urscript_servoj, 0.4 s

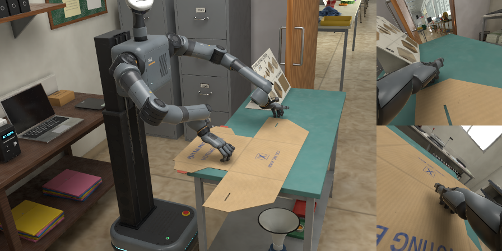R joints 55 44 -86 110 -164 79 -75, 454 -69 -1, 9 -1 -100, 97 -21 9, 0, tips 67 95 80, 27 81 104, 6 84 109, -16 79 106. L joints 45 58 -63 72 -151 73 -45, 613 425 9, 36 6 -93, 1 -100 -6, 0, tips 66 -95 79, 27 -81 104, 6 -85 111, -16 -83 107. Torso joints 687. Base. Camera 1085 -1609 937, -41 81 -41, 90 43 -7
servoj([0.9526, 0.7744, -1.5017, 1.9250, -2.8705, 1.3785, -1.3057]) # right
rq_move(255) # right
set_thumb([0.067, 0.095, 0.080]) # right
set_index([0.027, 0.081, 0.104]) # right
set_middle([0.006, 0.084, 0.109]) # right
set_ring([-0.016, 0.079, 0.106]) # right
servoj([0.7780, 1.0133, -1.1022, 1.2490, -2.6308, 1.2680, -0.7796]) # left
rq_move(255) # left
set_thumb([0.066, -0.095, 0.079]) # left
set_index([0.027, -0.081, 0.104]) # left
set_middle([0.006, -0.085, 0.111]) # left
set_ring([-0.016, -0.083, 0.107]) # left
set_torso([0.687])
set_base([0.000, 0.000, 0.0000])

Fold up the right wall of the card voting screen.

servoj([0.9457, 0.7717, -1.5031, 1.8996, -2.8504, 1.3415, -1.3181]) # right
set_middle([0.006, 0.089, 0.116]) # right
servoj([0.7803, 1.0002, -1.1029, 1.2409, -2.6363, 1.2656, -0.7710]) # left
set_thumb([0.067, -0.094, 0.079]) # left
set_middle([0.006, -0.086, 0.111]) # left
set_ring([-0.016, -0.079, 0.106]) # left
set_torso([0.686])
set_base([0.000, 0.000, 0.0006])
